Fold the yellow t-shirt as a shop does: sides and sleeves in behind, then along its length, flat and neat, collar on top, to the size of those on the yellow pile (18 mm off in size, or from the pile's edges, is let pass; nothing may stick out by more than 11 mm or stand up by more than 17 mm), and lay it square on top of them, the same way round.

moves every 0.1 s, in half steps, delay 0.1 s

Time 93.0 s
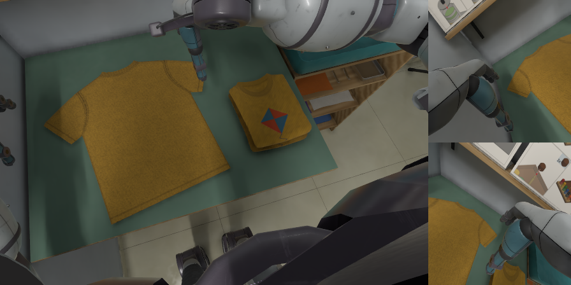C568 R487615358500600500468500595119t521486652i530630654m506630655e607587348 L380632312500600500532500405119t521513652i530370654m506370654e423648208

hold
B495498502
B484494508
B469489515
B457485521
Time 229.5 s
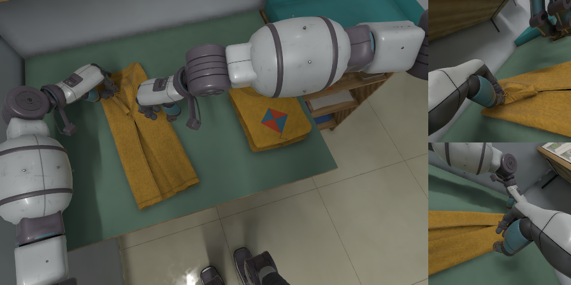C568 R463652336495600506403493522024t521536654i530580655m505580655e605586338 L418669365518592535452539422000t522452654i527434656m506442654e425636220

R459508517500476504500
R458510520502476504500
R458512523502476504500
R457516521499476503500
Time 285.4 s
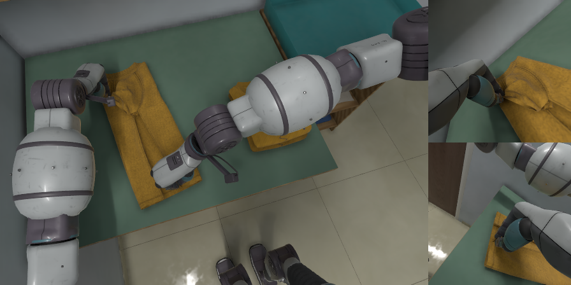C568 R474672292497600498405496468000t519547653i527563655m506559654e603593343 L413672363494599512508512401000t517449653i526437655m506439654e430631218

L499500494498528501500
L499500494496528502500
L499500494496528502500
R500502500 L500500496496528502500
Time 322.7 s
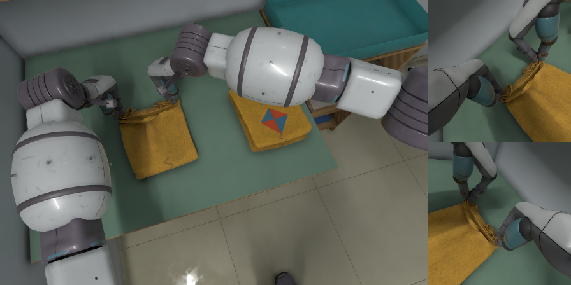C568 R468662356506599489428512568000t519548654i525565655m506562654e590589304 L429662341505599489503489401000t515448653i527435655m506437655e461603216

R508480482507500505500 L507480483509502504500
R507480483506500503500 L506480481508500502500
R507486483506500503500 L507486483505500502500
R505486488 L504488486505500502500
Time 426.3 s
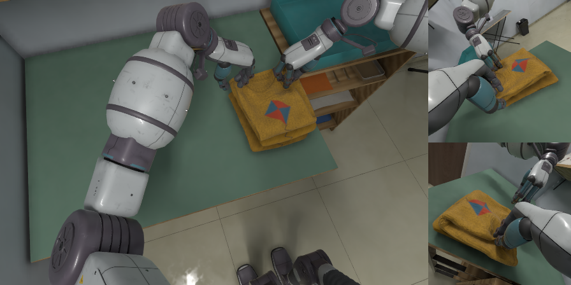C568 R558662371492600498404491472000t520549655i533562655m505562654e680581329 L513650360502600500406502465022t521463653i529421654m506421654e452613250

R497502499
R497502499
hold
R497500499
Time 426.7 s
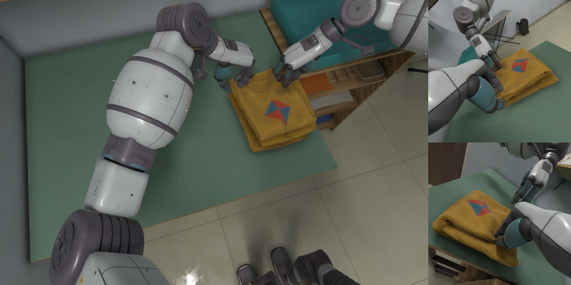C568 R558662371492600498404491472000t519549654i529563655m505562654e679582329 L513650360502600500406502465022t521463653i529421654m506421654e452613250

R496500497
R495500498
R497500499
R500498500
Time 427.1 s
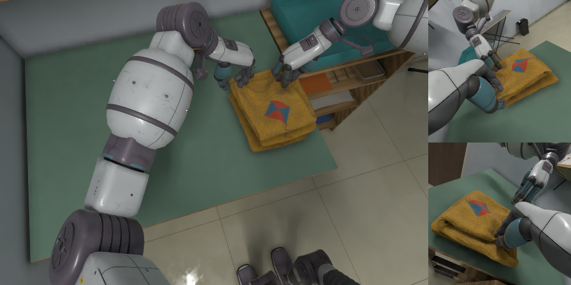C568 R557662371492600498404491472000t519549654i529563655m505562654e679582329 L513650360502600500406502465022t521463653i529421654m506421654e452613250

R500494500
R501492502
R503494501
R505494502
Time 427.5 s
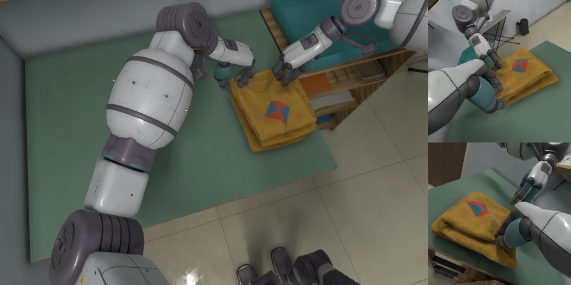C568 R557660371492600498404491472000t519549654i529563655m505562654e679581329 L513650360502600500406502465022t521463653i529421654m506421654e452613250

R505496502
R508496502
R510498502
R511498503
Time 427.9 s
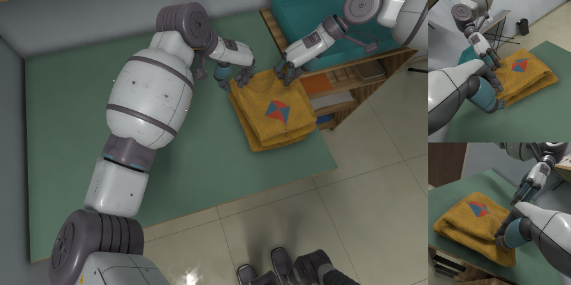C568 R559659371492600498404491472000t519549654i529563655m505562654e681580329 L513650360502600500406502465022t521463653i529421654m506421654e452613250

R514500504
R514500504
R511500503
R508500502
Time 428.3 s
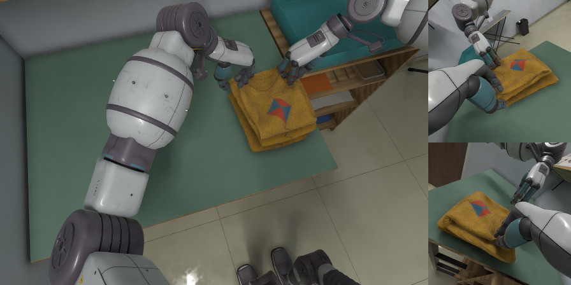C568 R562659372492600498404491472000t519549654i529563655m505562654e682580328 L513650360502600500406502465022t521463653i529421654m506421654e452613250

R508502502
R509502504
R509502504
R506504503
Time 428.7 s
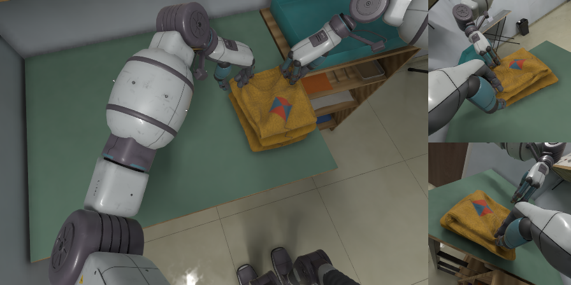C568 R564660373492600498404491472000t519549654i529563655m505562654e683580327 L513650360502600500406502465022t521463653i529421654m506421654e452613250

R505504502
R504504503
R503502501
hold
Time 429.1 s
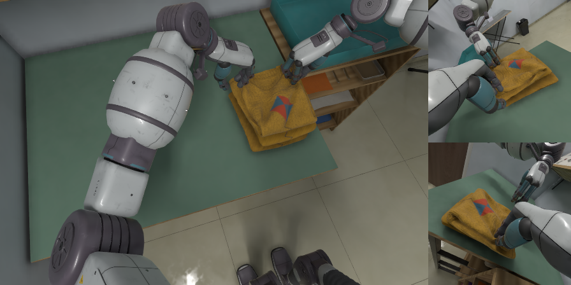C568 R564660373492600498404491472000t519549654i529563655m505562654e683580327 L513650360502600500406502465022t521463653i529421654m506421654e452613250

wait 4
R501500497
R501502493
R500502491
R500502491
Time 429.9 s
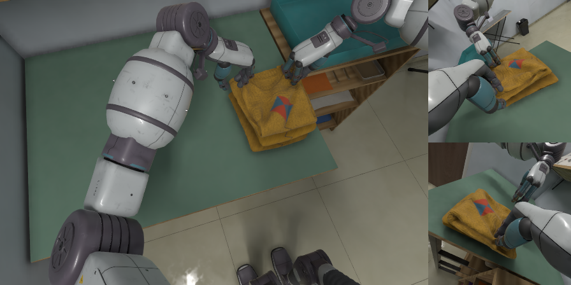C568 R565661372492600498404491472000t519549654i529563655m505562654e684580327 L513650360502600500406502465022t521463653i529421654m506421654e452613250

R500502491
R502502490
R502502490
R501502493
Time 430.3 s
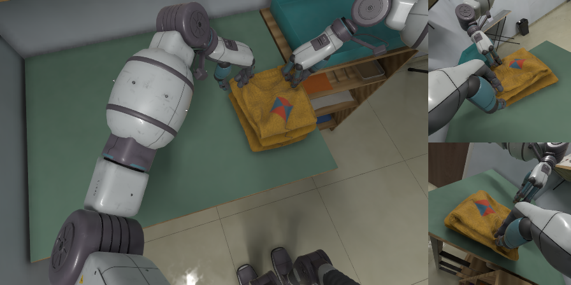C568 R565661370492600498404491472000t519549654i529563655m505562654e685580326 L513650360502600500406502465022t521463653i529421654m506421654e452613250

R499502494
hold
hold
hold
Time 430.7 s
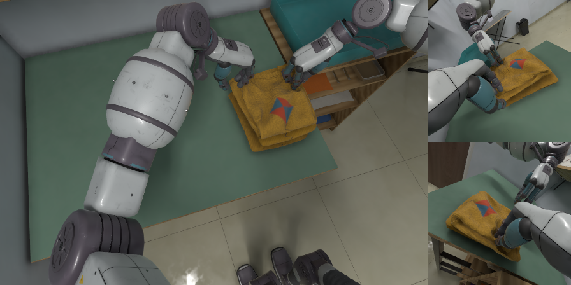C568 R565661369492600498404491472000t519549654i529563655m505562654e685580326 L513650360502600500406502465022t521463653i529421654m506421654e452613250

L504500500t500498500i500502500m500502500
R498500501 L509502500t500496499i500501500m500501500
R496500502 L512504498t500499500i501500500
R497500504e494494506 L514506497t500499500
R497500504 L515506499t500496499i500502499m500501499
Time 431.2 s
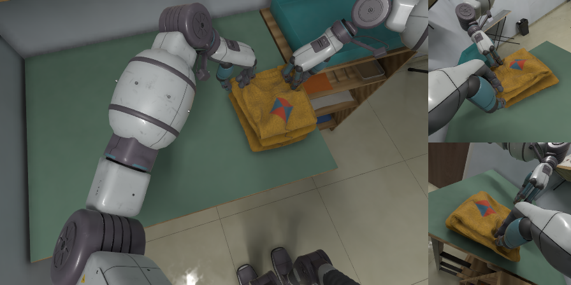C568 R564661369492600498404491472000t519549654i529563655m505562654e685581326 L514651360502600500406502465018t521461653i530422654m506422654e452613251

R496498505 L515506499t500501500i500499500m500499500
R496502502 L516510496t500501500i500501500m500501500
R495500503 L516510496i500500501m500500501
R496500505 L517510498
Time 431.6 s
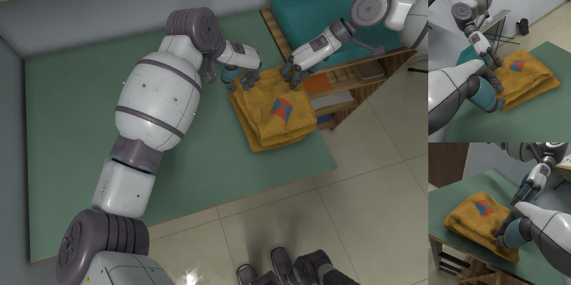C568 R563661370492600498404491472000t519549654i529563655m505562654e684580327 L518653359502600500406502465018t521461653i530422654m506422654e454615250

R496500505 L514512497
L512512496
R496500502 L510512497
R495500503 L510514497
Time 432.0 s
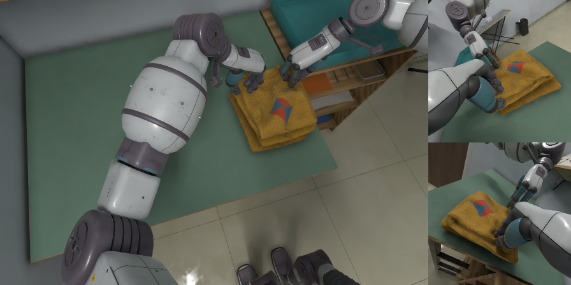C568 R563661371492600498404491472000t519549654i529563655m505562654e683580327 L521655359502600500406502465018t521461653i530423655m506422655e455616250

L507514496
R497500504 L505512497
L504508498
L504504498
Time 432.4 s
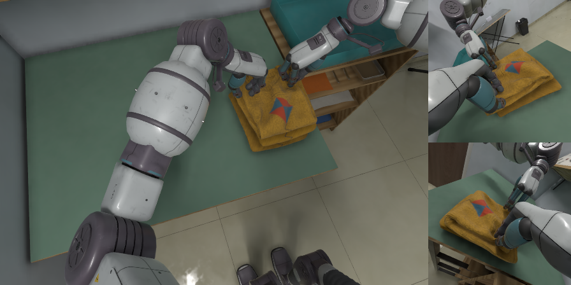C568 R562661371492600498404491472000t519549654i529563655m505562654e682580328 L523658358502600500406502465018t521461653i530423655m506422655e456617249

hold
hold
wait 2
L500504500
L500508500
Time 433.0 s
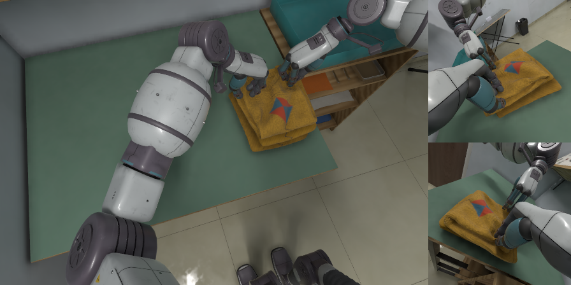C568 R562661371492600498404491472000t519549654i529563655m505562654e682580328 L523658358502600500406502465018t521461653i530423655m506422655e456617249

L500512500
L500512500
L500514500
L500514500
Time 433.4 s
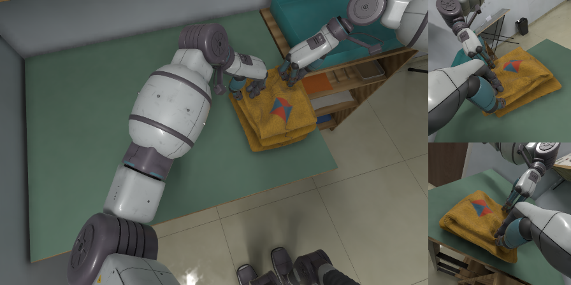C568 R562661371492600498404491472000t519549654i529563655m505562654e682580328 L523660358502600500406502465018t521461653i530423655m506422655e457618249

L501512502
L501508502
hold
hold
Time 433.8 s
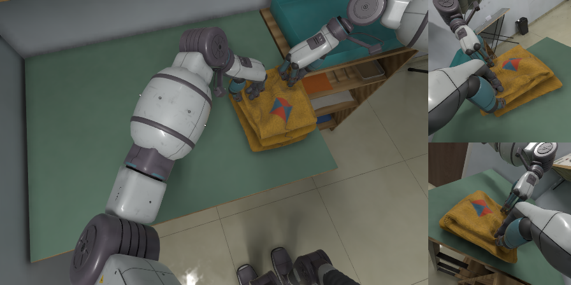C568 R562661371492600498404491472000t519549654i529563655m505562654e682580328 L523663358502600500406502465017t521461653i530423655m506423655e457619249

hold
L500502500t500497500i500503500m500504500
Lt500496500i500505500m500505500
Lt500496500i500505500m500505500
L500502500t500496500i500505500m500505500
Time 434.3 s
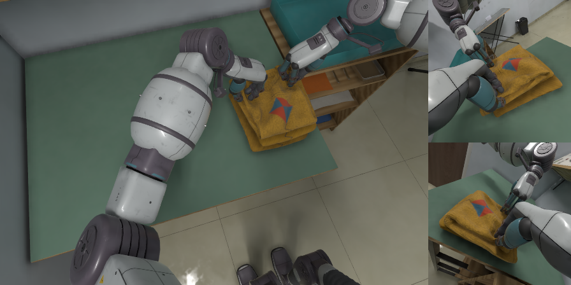C568 R562661371492600498404491472000t519549654i529563655m505562654e682580328 L523663358502600500406502465010t521458653i530427655m506427655e457619249

Lt500496500i500506500m500505500
Lt500496500i500506500m500506500
Lt500496500i500506499m500506499
Lt500496500i500507499m500506499
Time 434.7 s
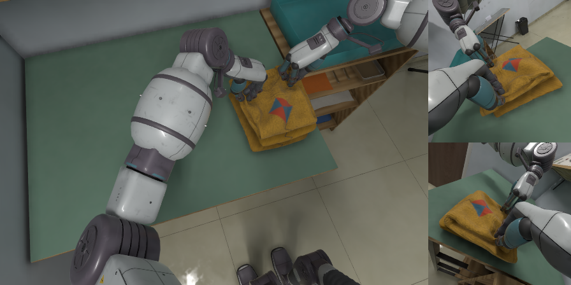C568 R562661371492600498404491472000t519549654i529563655m505562654e682580328 L523663358502600500406502465000t522453653i530433655m506433655e457619249

Lt500496500i500506499m500506499
Lt500495500i500506499m500505500
Lt500497499i500503499m500501500
Lt501487496i499509497m500504498
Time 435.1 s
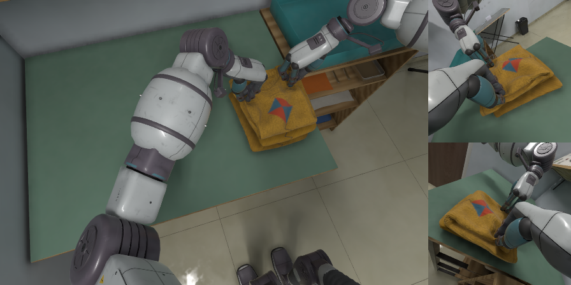C568 R562661371492600498404491472000t519549654i529563655m505562654e682580328 L523663358502600500406502465000t521454654i530435655m506437655e457619249

Lt502477492i499516494m501507496
Lt503470488i498520491m501510495
hold
L501502502i496514493
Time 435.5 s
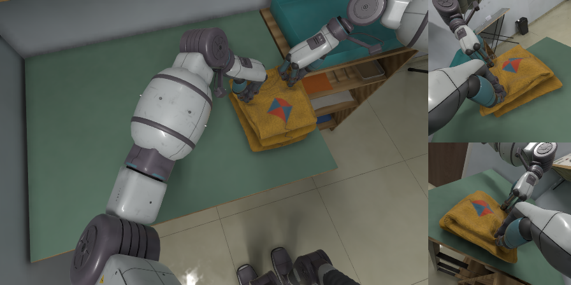C568 R562661371492600498404491472000t519549654i529563655m505562654e682580328 L523663358502600500406502465000t521448653i534444653m506437655e457619249

Li494508496
L503502501t504476490
L503502501i494511495
L504502503i496514494
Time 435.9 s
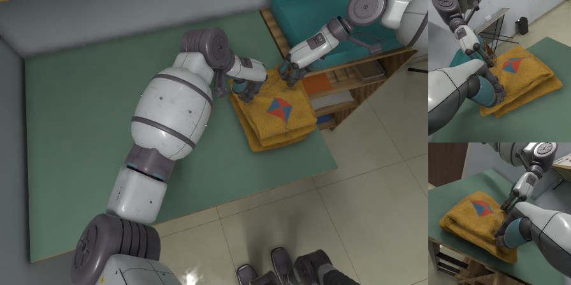C568 R562661371492600498404491472000t519549654i529563655m505562654e682580328 L523663358502600500406502465000t519448652i530440654m506437655e458619249

L505502502
L505502502
hold
L504500503i503514494
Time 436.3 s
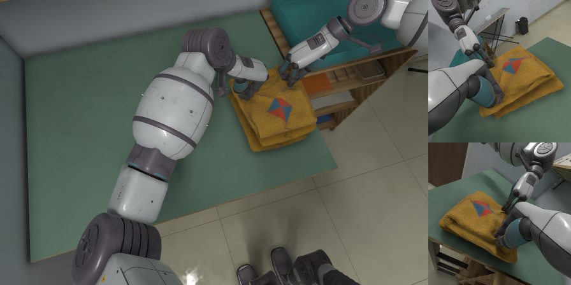C568 R562661371492600498404491472000t519549654i529563655m505562654e682580328 L524663358502600500406502465000t515450653i526441653m506436655e458619249

hold
L503498501
hold
L500496500i495509495
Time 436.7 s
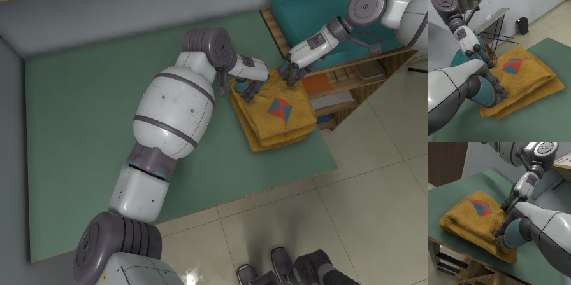C568 R562661371492600498404491472000t519549654i529563655m505562654e682580328 L525662358502600500406502465000t518448652i534445652m506436655e458619249

L498494501t506476490
L496494502i496510495
L496496502i500513494
L497496504
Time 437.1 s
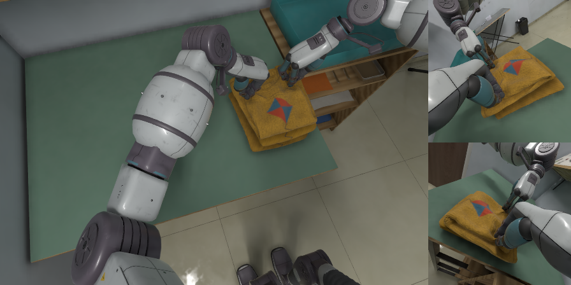C568 R562661371492600498404491472000t519549654i529563655m505562654e682580328 L524661359502600500406502465000t513446651i526442653m506436656e458618250

L497496504
L496498502
L495498503
L493498504
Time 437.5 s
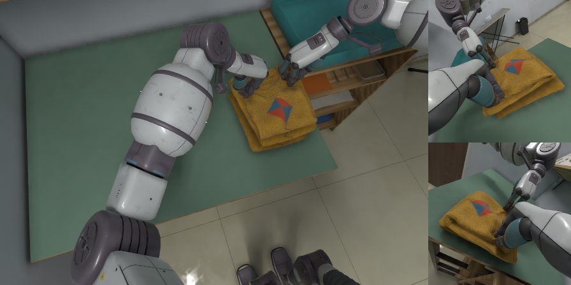C568 R562661371492600498404491472000t519549654i529563655m505562654e682580328 L523661359502600500406502465000t513446651i526442653m506435656e458618250

L495498503
L496500502
L496500502
hold
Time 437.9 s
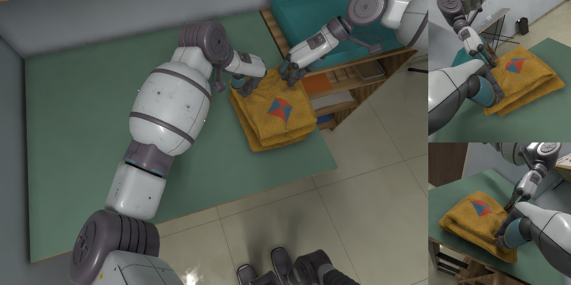C568 R562661371492600498404491472000t519549654i529563655m505562654e682580328 L522660360502600500406502465000t513446651i526442653m506435656e457618250

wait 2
R498502501 L500502500
L497502499
L496502500
R497500499 L494502501
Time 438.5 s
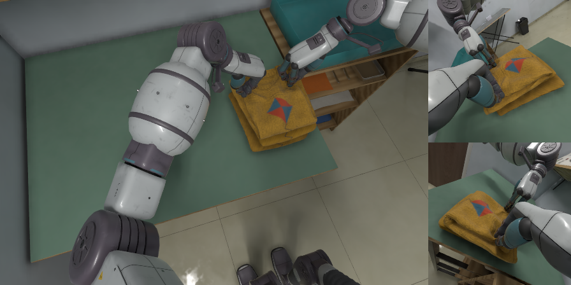C568 R562661371492600498404491472000t519549654i529563655m505562654e682580328 L522661360502600500406502465000t513446651i526442653m506435656e457618250

L494502501
R498502501 L494504501
L494502501
L496502500
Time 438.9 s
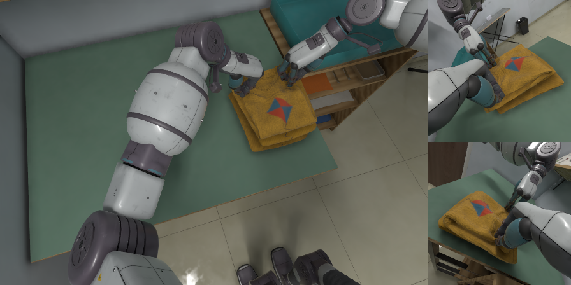C568 R561661371492600498404491472000t519549654i529563655m505562654e682581328 L520661360502600500406502465000t513446651i526442653m506435656e457617250

hold
L498502501
hold
hold
hold
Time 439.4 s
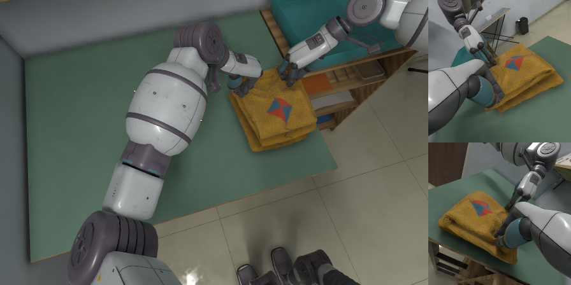C568 R561661371492600498404491472000t519549654i529563655m505562654e682581328 L520661360502600500406502465000t513446651i526442653m506435656e457617250

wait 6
L499494498
L498490496t510486495i502507497m501505496
L498488496t508504500i502493501m500495498
L500490496t507515502i501480503m500495497
L501490493t506516502i501483502m500489499
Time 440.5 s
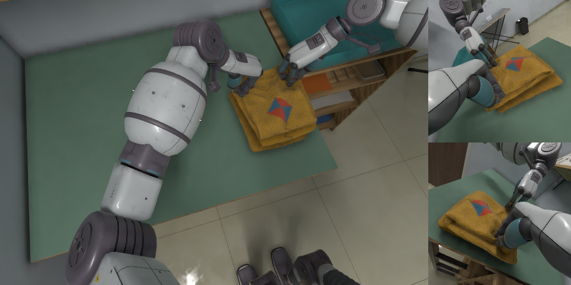C568 R561661371492600498404491472000t519549654i529563655m505562654e682581328 L520659359502600500406502465000t515447651i528440653m506432655e456617250

L502492492t505512502i501488501
L505496488i501494499m500493501
L506496486
L509496484t500501500
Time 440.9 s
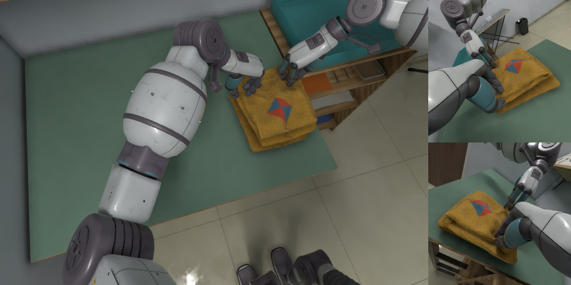C568 R561661371492600498404491472000t519549654i529563655m505562654e682581328 L520658357502600500406502465019t521462653i529423654m506422654e455617248

L509496484
L509500484
L509500484
L509502484
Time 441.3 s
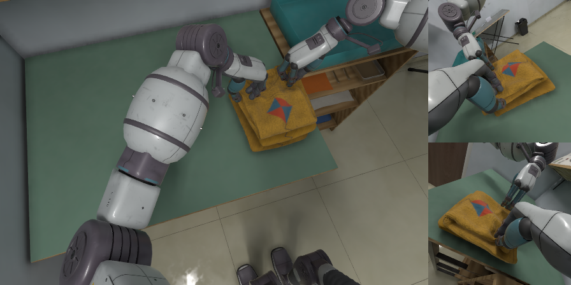C568 R561661371492600498404491472000t519549654i529563655m505562654e682581328 L522657354502600500406502465021t521463653i529421654m506421655e454618245

L509504484
L509506484e492502489
L507510487
L504510491
